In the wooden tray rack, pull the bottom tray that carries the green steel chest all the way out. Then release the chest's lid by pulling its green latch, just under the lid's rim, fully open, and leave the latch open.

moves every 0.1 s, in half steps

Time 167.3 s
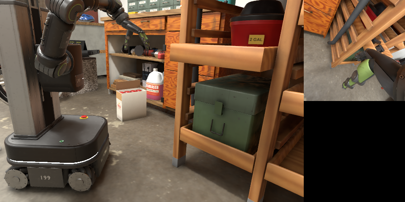C518 R481511503500600500600500498083t516498613i525600610m507602614r489602610l471598591e429476429

hold
R503512494500498498500t500506500i500495502m500494500r500494501l501496502
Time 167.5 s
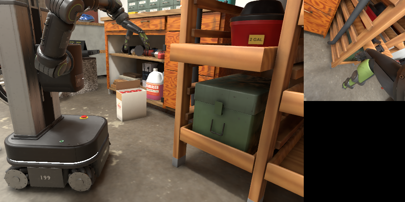C518 R481512503500600500600500498083t516498613i525600610m507602614r489602610l471597591e429476429

R508532483499492494500t500512500i500490503m500488500r500489501l501492504
R518556468499488490500t500511500i500490503m500488500r500493501
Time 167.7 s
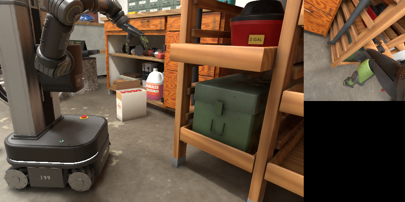C518 R482516501503600500600497502072t516506614i525594612m507594614r489593611l471592594e429478426

R523576456500484486500t500504500i500499500m500499500r500497500l500497502
R526588450500482482500t501515499i500494501m500497500r500497500l500497501
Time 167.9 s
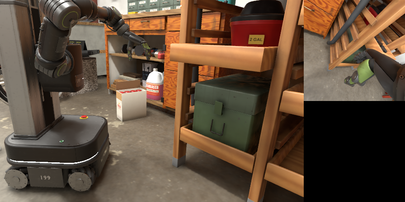C518 R484523497507600500600493506066t516509614i525591612m507591614r489593611l472590594e429481419

R526590449500480482500t500503500i500498501l500498501
R528590451500480484500t500510500i500496501m500496500
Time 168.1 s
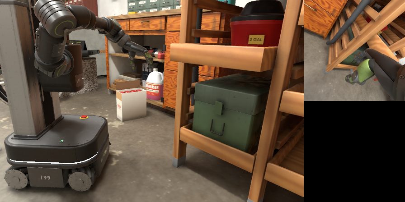C518 R487533491514599501598486514058t517515613i525589613m506590614r489590611l472587596e428487412

R531592453498480484500t500496500i500501500m500499500
R535590456498480484500t500496500i500501500
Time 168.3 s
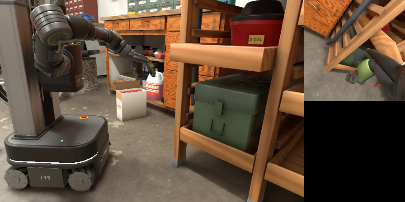C518 R491543486520598501596480521056t516516614i525588613m506589614r489590611l472588595e427494406

R541590456498478486500i500501500
R547588459497478488500
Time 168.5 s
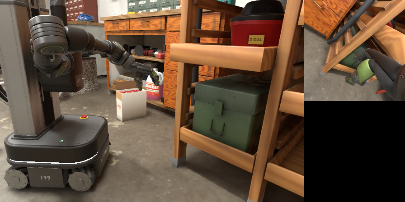C518 R495553481525597503592475529061t516512614i525589613m506589614r489590611l472588595e427501401

R551586461495478487500
R558584466495476487500
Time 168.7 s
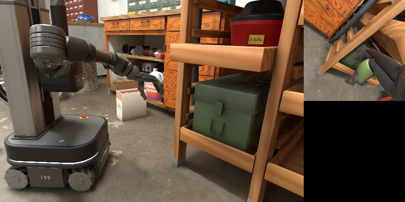C518 R502565476530595504587471540061t516512613i525589613m506589614r489590611l472588595e427506399

R566582469495476489500
R575578474493476493500e539526514
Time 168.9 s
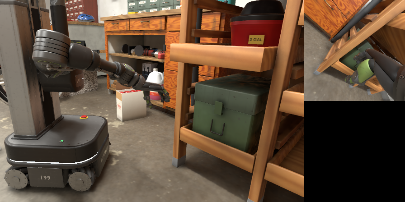C518 R509574473532595505582470548061t516512613i525589613m506589614r489590611l472588595e429510399

R581574481490476495500
R584570487490476495500
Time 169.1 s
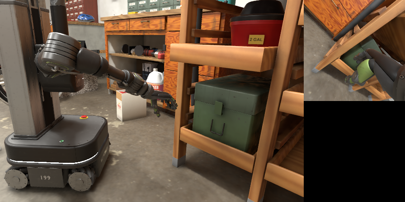C518 R518582471533594505577471557061t516512613i525589613m506589614r489590611l472588595e434512402

R588568489490474497500
R589564496490478499500
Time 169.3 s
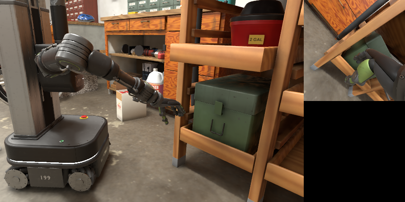C518 R527590470532595504571473565061t516512613i525589613m506589614r489590611l472588595e442513407

R586560505490486501500
R578552519489492507500
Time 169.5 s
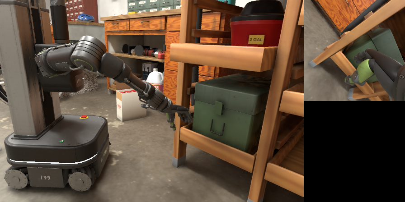C518 R533596470531595503568476569061t516512613i525589613m506589614r489590611l472588595e450514416

R573544530487498511500
R563530533487502509500
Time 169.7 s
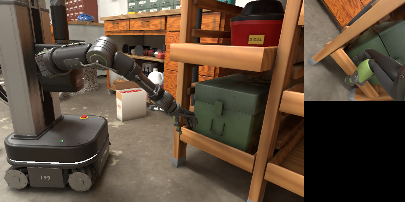C518 R541602472526597499568482571061t516512613i525589613m506589614r489590611l472588595e457514430

R547518529491504505500
R532506524494504501500
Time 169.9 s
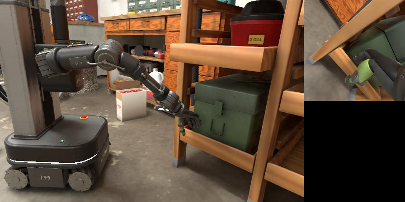C518 R546605475523597495569488571061t516512613i525589613m506589614r489590611l472588595e460516440

R516500516
R507496507
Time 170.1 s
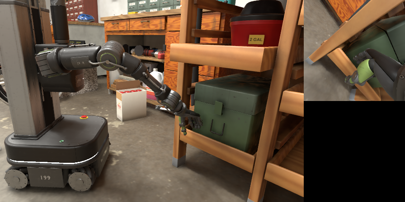C518 R547605476523597494570488571061t516512613i525589613m506589614r489590611l472588595e461517444

hold
R502496502
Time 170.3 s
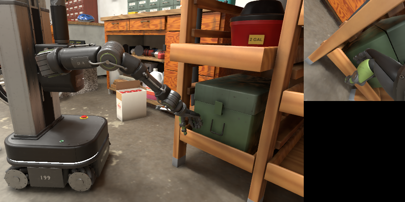C518 R548605477523597494570488571061t516512613i525589613m506589614r489590611l472588595e461517444

R502498502500500500500
R500498502
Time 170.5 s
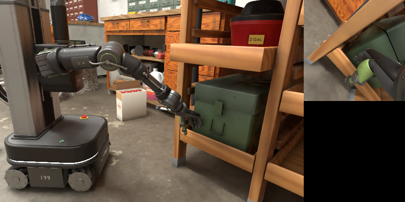C518 R548605477523597494570488571061t516512613i525589613m506589614r489590611l472588595e461517445

hold
R506504505
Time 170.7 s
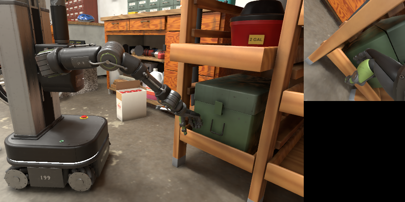C518 R548605477523597494570488571061t516512613i525589613m506589614r489590611l472588595e461517445

R513514509
R513524511
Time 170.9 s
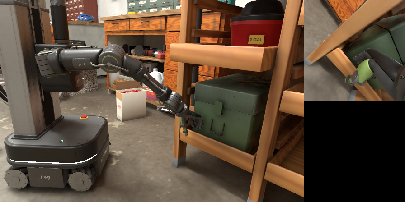C518 R549607478523597494570488571061t516512613i525589613m506589614r489590611l472588595e462520447

R509530507
R506534505
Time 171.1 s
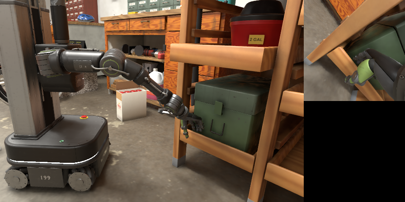C518 R550611479523597494570488571061t516512613i525589613m506589614r489590611l472588595e462524448

R502536502
R500534502
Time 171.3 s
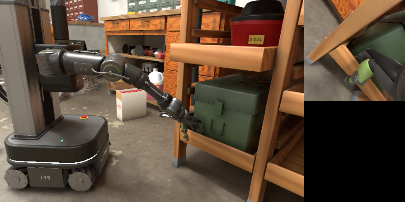C518 R551615479523597494570488571062t516512613i525590613m506589614r489590611l472588595e462528449

R498532500i500499500
R489524489500500502500
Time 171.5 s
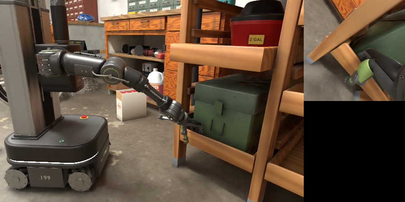C518 R551617479523597494570488571063t516512613i525592612m506589614r489590611l472588595e462532450

R473512473499500506500i500497501
R453508453501500508500i500494501
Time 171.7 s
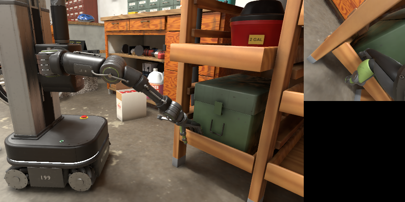C518 R548617477521598494570489570067t516511613i525600610m506589614r489590611l471590595e462530448

R433506434503500508500i500488503
R422506421507500511500i500484504e480458407
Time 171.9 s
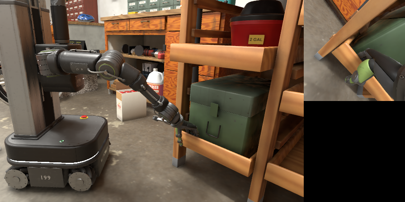C518 R541617470518598496571490570066t516511613i525597611m506590614r489590611l471589595e461525440

R419504417509498511500i500483503
R420504419509498511500i499484503
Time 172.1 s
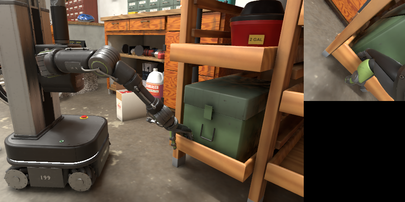C518 R535618464515599498571490570064t516511613i526594612m506590614r489590611l471589595e459521431

R422502421509500511500i499484502
R422500421509500511500i498486502
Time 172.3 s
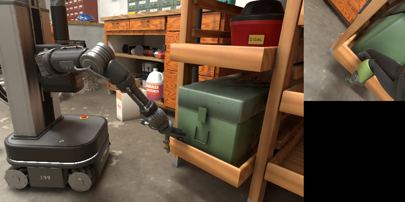C518 R525618455510599502571491570062t516511613i526590613m506589614r489590611l472589595e455519423

R422502419507500511500
R422502419505500509500i498487501
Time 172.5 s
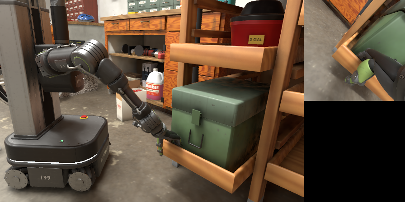C518 R517617447507600504571492570062t516511613i526590613m507588615r489590611l472589595e450516416

R423502417
R421502417
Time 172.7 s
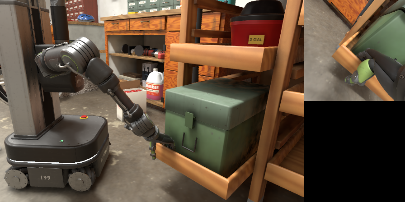C518 R509617439506600505571492570061t516511613i525588613m507589615r489590611l472589595e445515410

R420502419
R420502421
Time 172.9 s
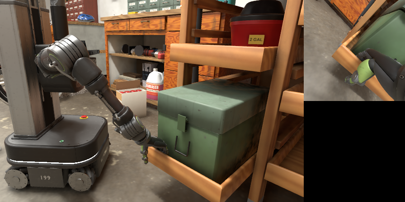C518 R503617433506600505571492570060t516511613i525587613m507589615r489590611l472589595e438513404

R422502421e442490461
R422502421e443490468
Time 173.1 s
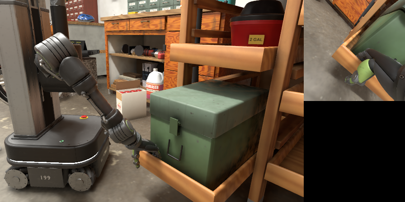C518 R494617424506600505571492570060t516511613i525587613m507589615r489590611l472589595e432512400

R422502421i498490501e443490472
R420502423e446490478
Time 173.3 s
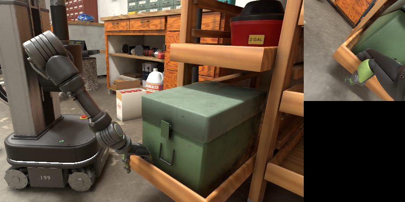C518 R486617416506600505571492570061t516511613i525589613m507588615r489590611l472589595e426511397

R422502423l500499500
R425504427i499488501
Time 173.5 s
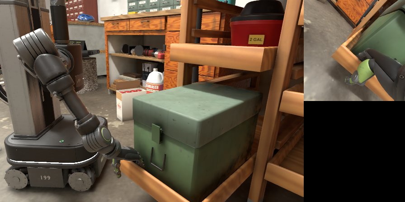C518 R478617409506600505572492569061t516511613i525590613m507588615r489590611l472588595e420510395

R433504432m500501499
R446504446m500502499
